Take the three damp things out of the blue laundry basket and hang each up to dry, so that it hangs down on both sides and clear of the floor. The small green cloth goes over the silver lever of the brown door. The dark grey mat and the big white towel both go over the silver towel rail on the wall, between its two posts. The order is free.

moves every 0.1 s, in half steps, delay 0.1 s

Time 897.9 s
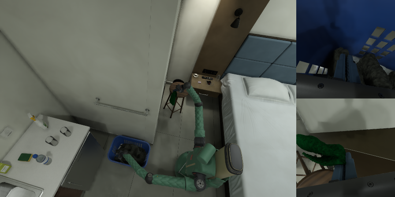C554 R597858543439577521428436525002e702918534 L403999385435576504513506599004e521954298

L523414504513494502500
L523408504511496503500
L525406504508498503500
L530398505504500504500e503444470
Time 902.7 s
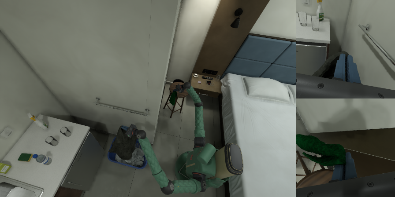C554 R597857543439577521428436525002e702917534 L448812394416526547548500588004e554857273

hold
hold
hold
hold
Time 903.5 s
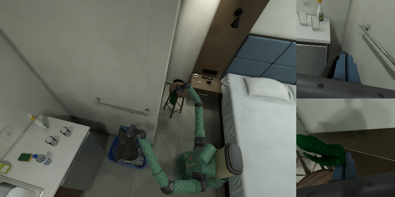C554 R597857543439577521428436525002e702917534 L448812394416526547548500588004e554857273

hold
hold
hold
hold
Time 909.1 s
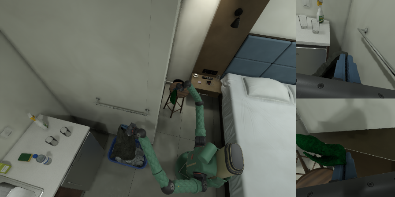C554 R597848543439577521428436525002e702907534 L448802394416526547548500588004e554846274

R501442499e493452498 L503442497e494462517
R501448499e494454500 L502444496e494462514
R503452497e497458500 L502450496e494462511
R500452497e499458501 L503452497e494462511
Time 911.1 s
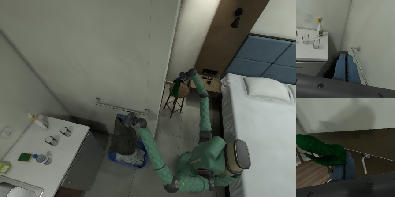C554 R597801543439577521428436525002e701860534 L448755394416526547548500588004e554800274

R502456496e497460500 L502454496e494466514
R502456496e496462501 L503454497e492466512
R503454497e496460501 L504452496e492464512
R503454497e497458500 L504450496e494464514
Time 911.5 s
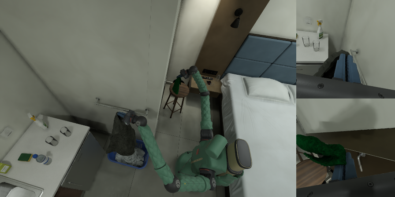C554 R596792543439577521428436525002e701851534 L448746394416526547548500588004e554791274

R503452497e497458500 L504450496e494464517
R502454496e496460501 L503454497e492466515
R502456496e496460501 L502456496e491466514
R502454496e497458500 L502450496e492464515
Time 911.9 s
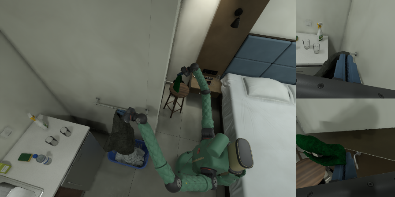C554 R597783543439577521428436525002e701842534 L448737394416526547548500588004e554782274

R503454497e497458500 L504450496e492464515
R503452497e497458500 L506450497e492462515
R503452497e496458501 L504452496e492464515
R502452496e494456500 L502450496e494464517
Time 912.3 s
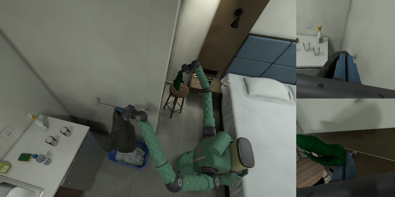C554 R597774543439577521428436525002e701833534 L448728394415526547548500588004e554773274

R502454496e496458501 L502452496e494464517
R503456497e497460500 L504454496e492466515
R503456497e497460500 L504454496e492466515
R503458497e497462500 L504456496e491466514
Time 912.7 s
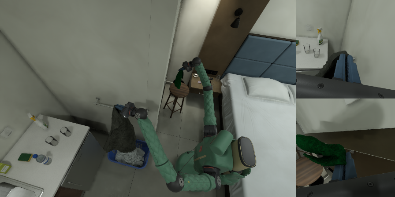C554 R597765543439577521428436525002e701824534 L448719394416526547548500588004e554764274

R502464496e499466501 L503462497e490468510
R502472496e500474503 L502470496e490476510
R502480496e499482501 L503478497e491486514
R503486497 L503484497e494496517
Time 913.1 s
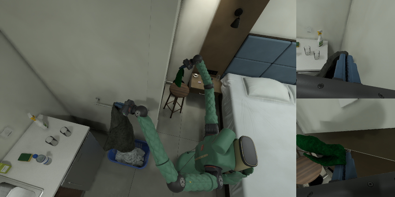C554 R596758543439577521428436525002e702818534 L448713394415526547548500588004e554757272

hold
hold
hold
hold
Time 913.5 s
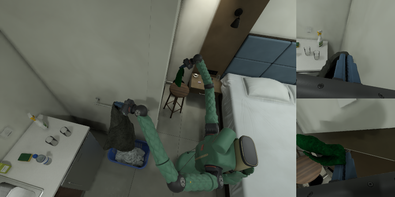C554 R597758543439577521428436525002e702818534 L448712394416526547548500588004e554757273

hold
hold
hold
hold
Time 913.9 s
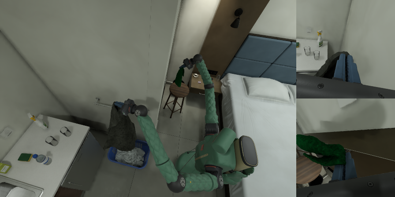C554 R597758543439577521428436525002e702818534 L448712394416526547548500588004e554757273

hold
R503496521
R507494548
R509496574
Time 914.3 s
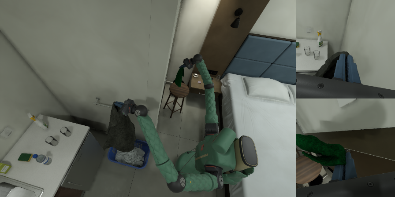C554 R597757546439577521428436525002e702818534 L448712394416526547548500588004e554757273

R508496588
R506496595
R508494594e493488498
R505494596
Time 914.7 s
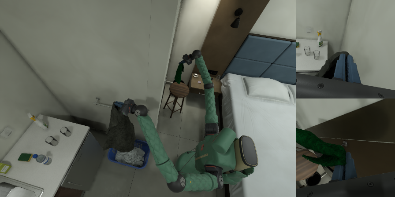C554 R598758566440577520427436526002e701817534 L448712394416526547548500588004e554757273

R499494593
R487498594
R477498590503500500500
R464498588 L504494496
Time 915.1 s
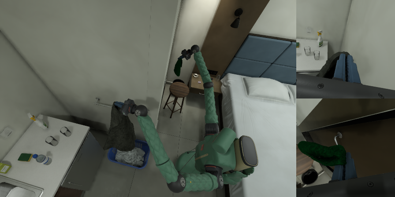C554 R597758587439577520427436525002e696812533 L448712394415526547548500588004e554757272

R459498582e449452490
R464498567
R474494551
R485494525 L504492496
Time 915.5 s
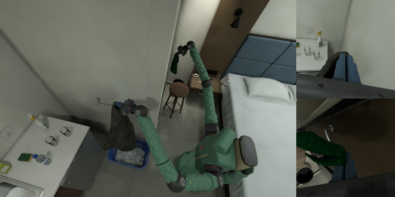C554 R588759604440577520427436525002e687804531 L448712394416526547548500588004e554757272

hold
hold
hold
hold
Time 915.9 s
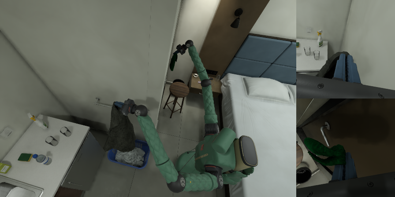C554 R587759606439577521427436525002e687803531 L448712394415526547548500588004e554757272

R500496497
hold
hold
hold
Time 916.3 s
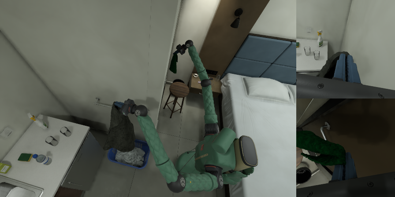C554 R587759606439577521427436525002e686803531 L448712394416526547548500588004e554757272

hold
hold
hold
hold
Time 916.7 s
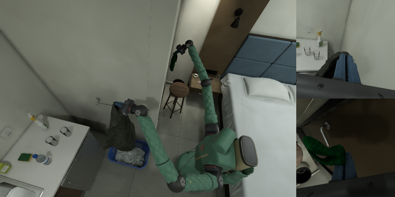C554 R587759606439577521427436525002e686803531 L448712394416526547548500588004e554757272

hold
hold
hold
hold
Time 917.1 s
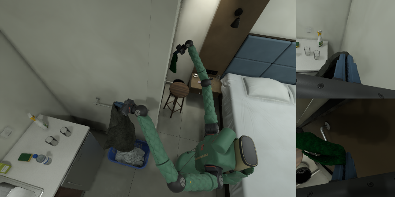C554 R587759606439577521427436525002e686803531 L448712394416526547548500588004e554757272

hold
hold
hold
hold
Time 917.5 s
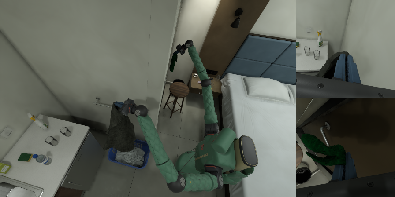C554 R587759606439577521427436525002e686803531 L448712394416526547548500588004e554757272

hold
hold
hold
hold
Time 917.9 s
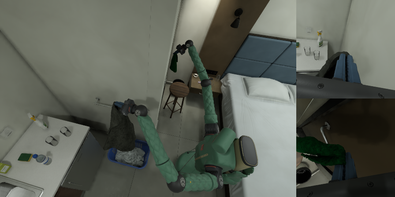C554 R587759606439577521427436525002e686803531 L448712394416526547548500588004e554757272

hold
hold
hold
hold
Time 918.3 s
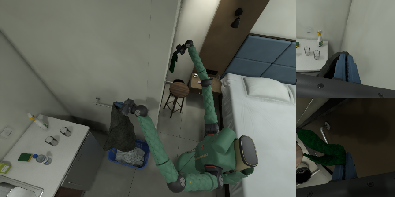C554 R587759606439577521427436525002e686803531 L448712394416526547548500588004e554757272

hold
hold
hold
hold
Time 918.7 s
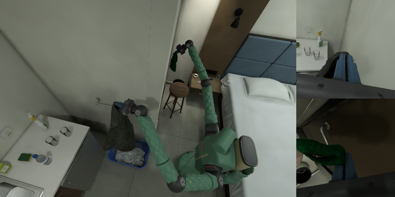C554 R587759606439577521427436525002e686803531 L448712394416526547548500588004e554757272

hold
hold
hold
hold
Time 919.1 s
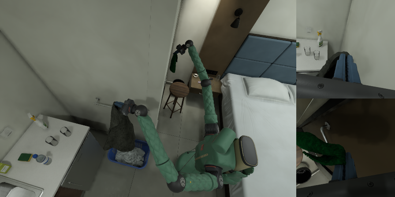C554 R587759606439577521427436525002e686803531 L448712394416526547548500588004e554757272

hold
hold
hold
hold
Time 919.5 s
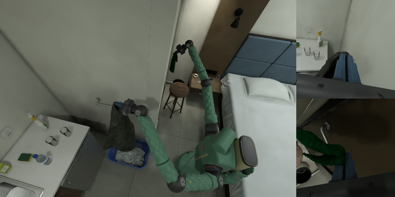C554 R587759606439577521427436525002e686803531 L448712394416526547548500588004e554757272

hold
hold
hold
hold
